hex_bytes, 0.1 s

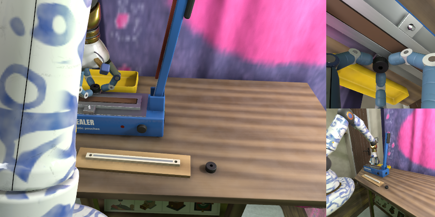R -164 443 587, 0 100 1, -100 0 -5, 30, tips 0 -23 132, 20 11 133, -20 12 133. Base. Camera 527, 2 65 76, 100 -3 0

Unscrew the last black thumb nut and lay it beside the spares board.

800800800803801ABCCA9800800800800800800800800800800800800
